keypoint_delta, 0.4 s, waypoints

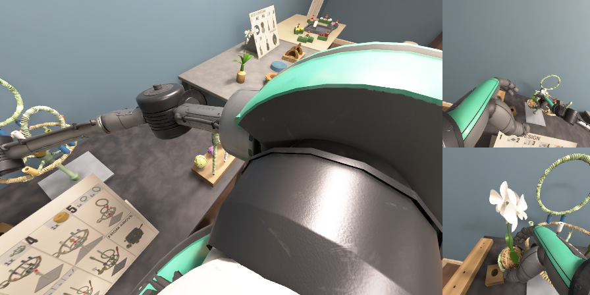R -593 401 156, -49 76 -42, -72 -10 68, 69, tips 15 5 125, 24 89 126, 7 89 126, -10 40 66, -21 39 59. L -531 150 -172, 22 53 82, 97 0 -26, 76, tips 15 -1 124, 24 -92 125, 6 -93 125, -10 -40 66, -21 -39 60. Base. Head -55 50. Camera 634, 4 79 61, 100 -5 0

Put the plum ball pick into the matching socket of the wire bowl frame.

R531366583519496487498494475t500500500i500500500m500500500r500500500l500500500 L500500500505500499496500502i500500500m500500500r500500500l500500500 B500500500
